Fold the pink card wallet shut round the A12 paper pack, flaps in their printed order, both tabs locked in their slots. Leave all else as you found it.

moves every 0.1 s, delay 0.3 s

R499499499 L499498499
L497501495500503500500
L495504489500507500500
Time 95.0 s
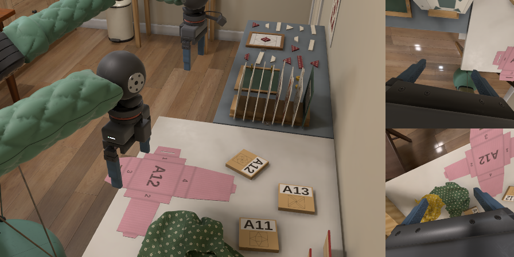C535 R472635411500600500538500593110e377595328 L506641548500600500462500407110e431606648

R498498500 L492509482501512500500
L491512476501516500500
L490513473501518500500
L489514473501518501500e516493484
L489514473501519501500e516492483
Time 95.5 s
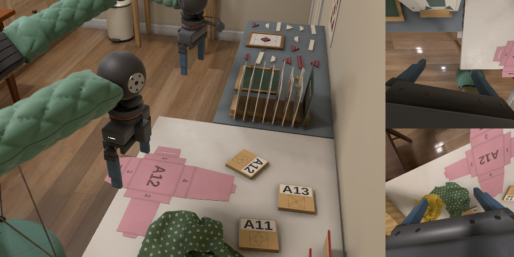C535 R472635411500600500538500593110e377595328 L504644543500600501451501413110e432605646

L489514472501519500497
L490514473500518500500
L490514473500518500500
L490515473500518501500
L489514473501518500500e518494478
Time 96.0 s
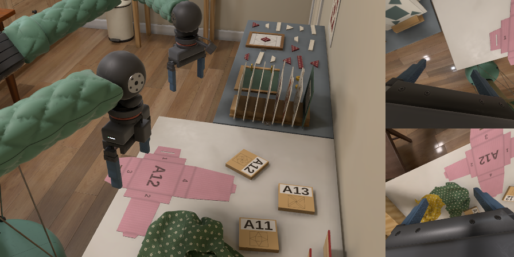C535 R472635411500600500538500593110e377595328 L500652530500600503426502433107e439603640

L490514473501518500500
L490514472501519500500
L490514473501519501500
L489514473501518501500
L489515473500518500500e518498475
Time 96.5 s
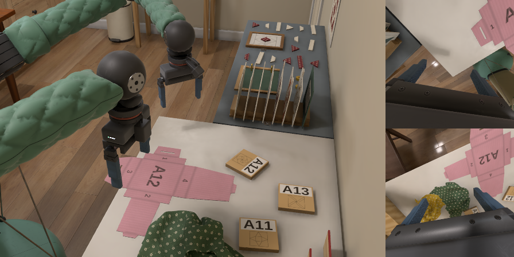C535 R472635411500600500538500593110e377595328 L495660516500600504408501461107e446601631

L490515473500518500497e518498474
L490516473501519500500e519499473
L490517472501519500500e519501473
L490519474500517500500
L491522476500516501500
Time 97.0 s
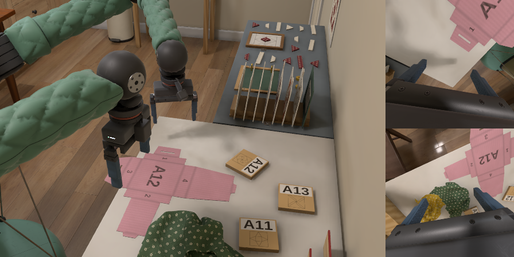C535 R472635411500600500538500593110e377595328 L490669502500600506400501493104e454599621

L493520480500513500500
L494516486501509500500
L496508492500505500500
L498503497
hold
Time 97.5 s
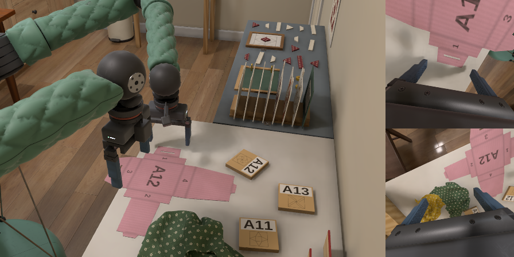C535 R472635411500600500538500593110e377595328 L486679490502600506402500521104e461601609

hold
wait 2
L498498499
L498497499
L498496499
hold
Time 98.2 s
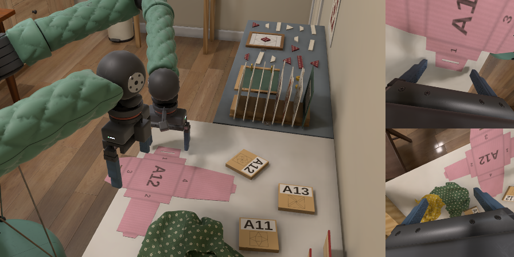C535 R472635411500600500538500593110e377595328 L486681489501600506403500524104e463602608

hold
hold
L499502500
L499505501
L499508501
L499508500e504502494
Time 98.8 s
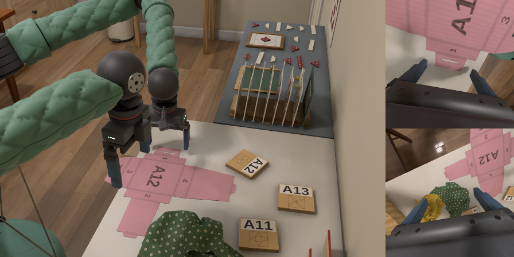C535 R472635411500600500538500593110e377595328 L486681489501600506403500523104e463602608

L498507500500501500500
L498504499
hold
hold
L499498500500500500468
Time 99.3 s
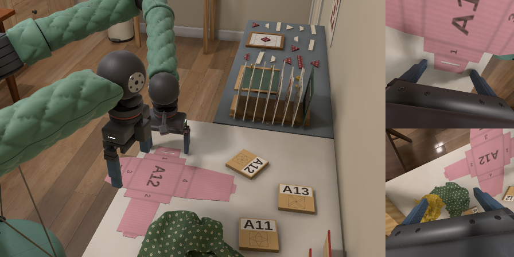C535 R472635411500600500538500593110e377595328 L486685489501600506403500524104e463603607

hold
hold
hold
hold
hold
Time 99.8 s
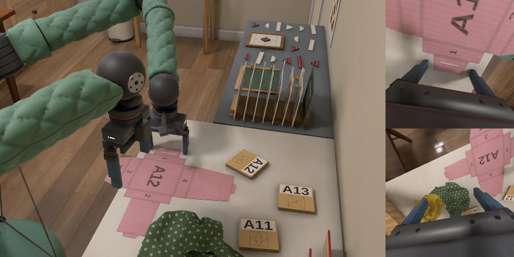C535 R472635411500600500538500593110e377595328 L486686489501600506403500524077e463603607

hold
hold
L499499500501500500532
hold
L499498499
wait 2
